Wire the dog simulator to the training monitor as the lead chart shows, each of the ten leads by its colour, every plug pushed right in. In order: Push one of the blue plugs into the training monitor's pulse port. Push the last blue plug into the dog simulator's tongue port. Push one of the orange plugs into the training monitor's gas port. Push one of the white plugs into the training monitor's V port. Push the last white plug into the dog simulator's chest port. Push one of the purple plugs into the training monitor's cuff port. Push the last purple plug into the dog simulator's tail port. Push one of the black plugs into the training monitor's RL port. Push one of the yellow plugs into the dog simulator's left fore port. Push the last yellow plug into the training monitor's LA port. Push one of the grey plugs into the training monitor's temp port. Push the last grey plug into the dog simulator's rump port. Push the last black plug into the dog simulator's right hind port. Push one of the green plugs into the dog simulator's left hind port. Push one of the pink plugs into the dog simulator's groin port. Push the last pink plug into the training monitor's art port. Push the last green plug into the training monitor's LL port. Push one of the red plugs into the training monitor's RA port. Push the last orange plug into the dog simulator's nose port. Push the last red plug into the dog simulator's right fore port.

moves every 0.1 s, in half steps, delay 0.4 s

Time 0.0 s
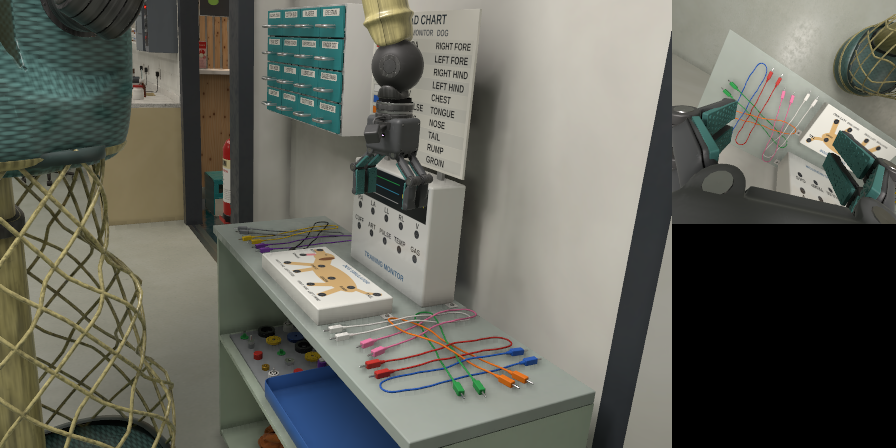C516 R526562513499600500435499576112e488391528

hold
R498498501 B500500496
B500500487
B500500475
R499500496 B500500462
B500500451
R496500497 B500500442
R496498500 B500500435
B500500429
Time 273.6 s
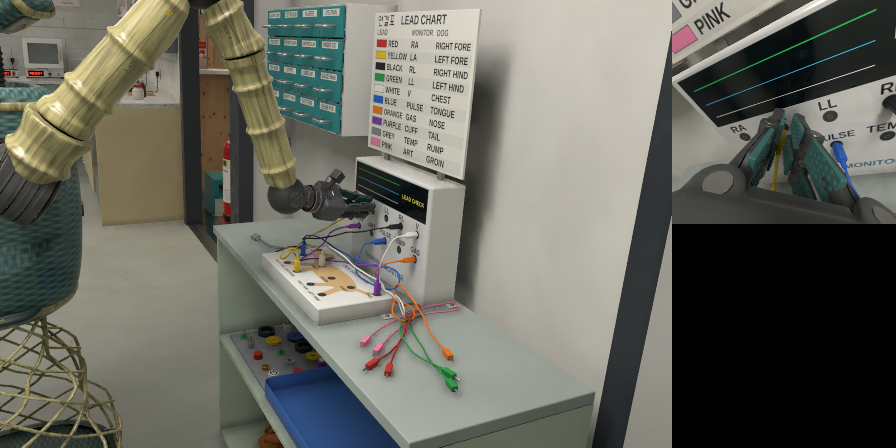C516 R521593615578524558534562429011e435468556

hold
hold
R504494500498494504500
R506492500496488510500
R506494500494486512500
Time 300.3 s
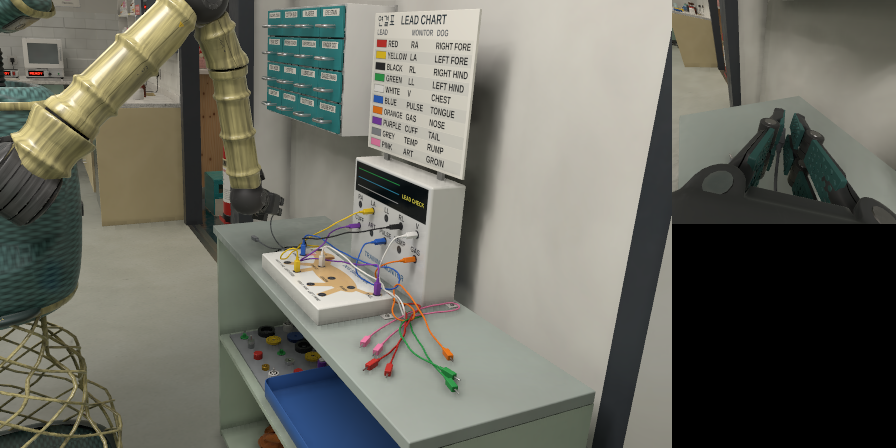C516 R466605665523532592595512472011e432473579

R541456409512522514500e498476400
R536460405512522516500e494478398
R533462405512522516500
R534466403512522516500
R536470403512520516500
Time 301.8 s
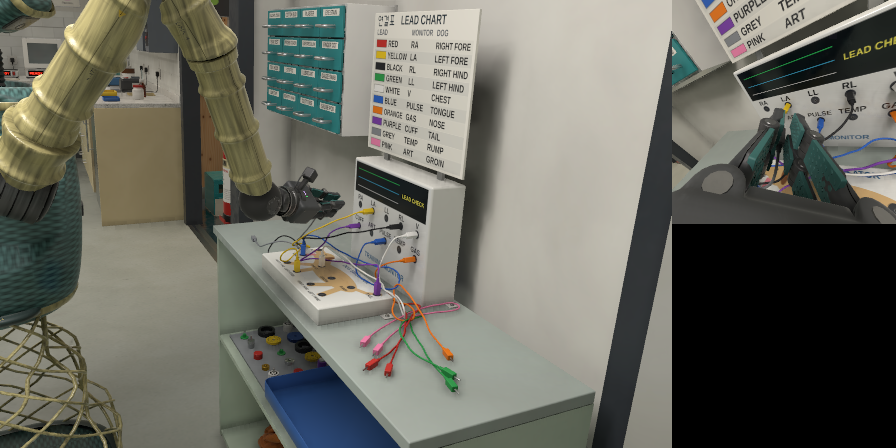C516 R505589588564522574547565440011e434471498

R564546491506510508500
R554526513e534528523
R538510519500502500500e524512530
R526502516e514506522
R518498510e508504512
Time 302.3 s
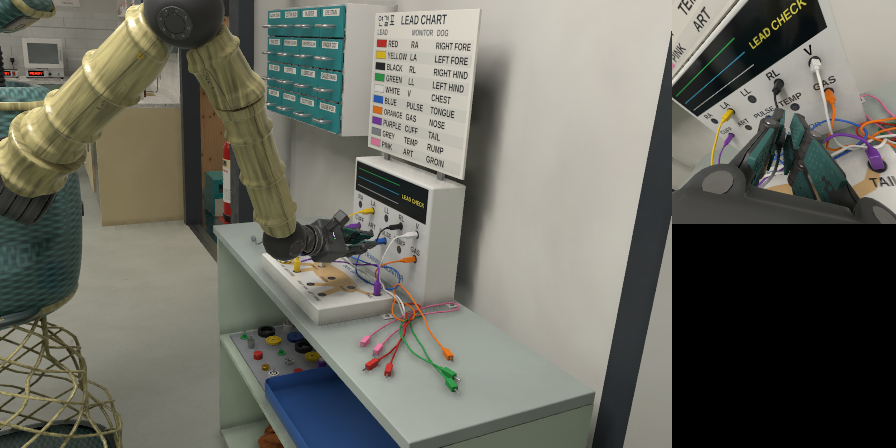C516 R523606577571523566529577443011e447488490

R514498508e504502506
hold
hold
hold
hold
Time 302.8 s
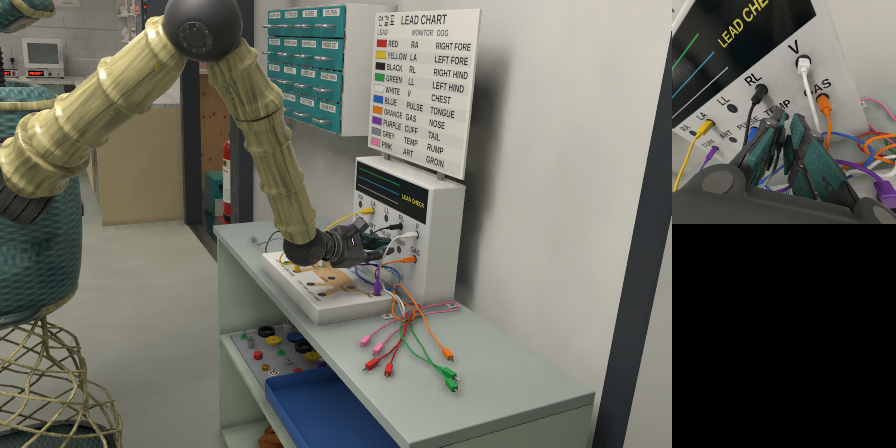C516 R531607581572523566528577442011e451490495

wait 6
R500500502
R504500502
R506500502
R506500502
R506500502
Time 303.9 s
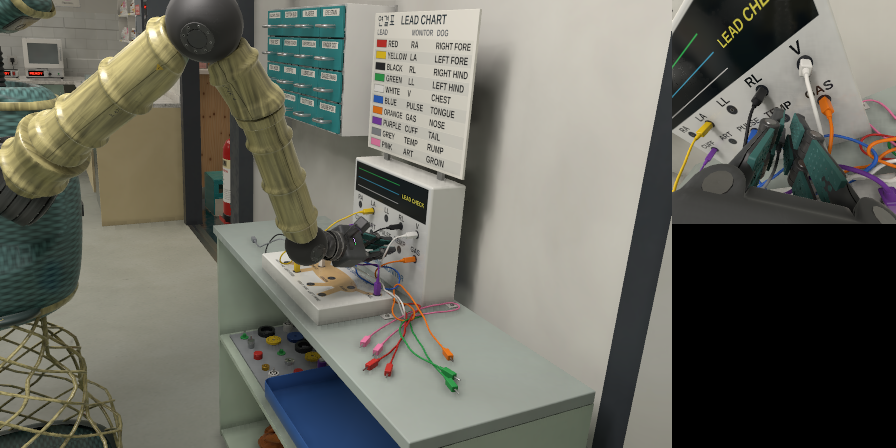C516 R531607581572523566528577442011e451490496

R506500502
R504500504
R504500504
R504500502
R504500502
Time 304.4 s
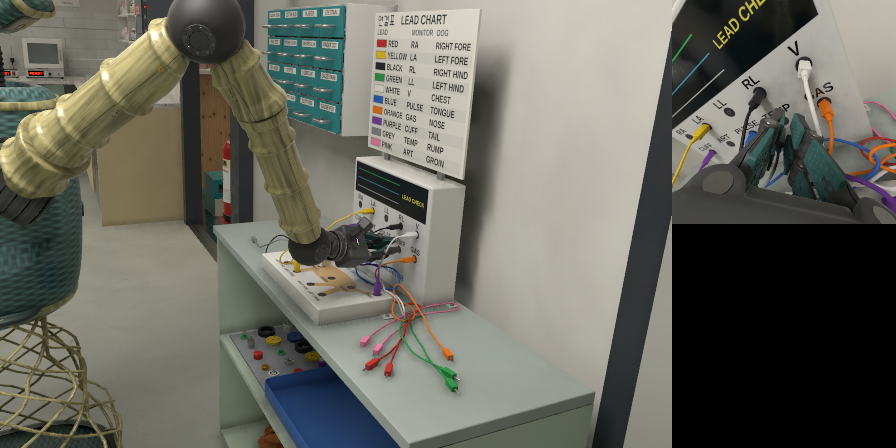C516 R533607581572523566528577442011e452491496

R504498504
R504498504
R504498504
R506498504500500500500
R506498504
